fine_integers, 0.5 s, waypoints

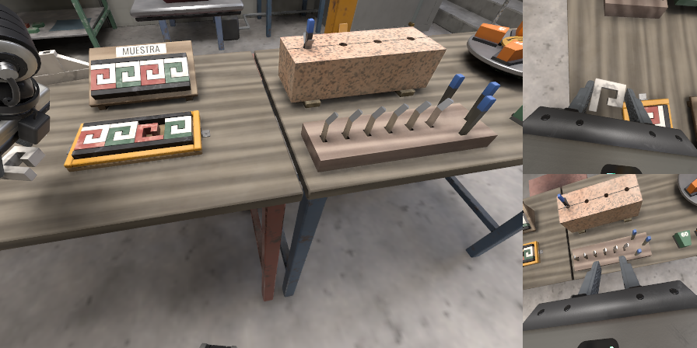R 471 -297 311, 55 15 -82, 26 -97 0, 33. L 367 419 97, 0 57 -82, 100 0 0, 56. Base. Camera 117 6 379, 64 5 -76, 7 -100 0
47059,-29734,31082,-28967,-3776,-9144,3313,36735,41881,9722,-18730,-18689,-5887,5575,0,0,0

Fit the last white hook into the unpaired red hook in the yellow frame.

47055,-29749,31073,-28967,-3774,-9143,3313,40431,39111,9910,-24090,-13197,-7634,4578,0,-1,-4
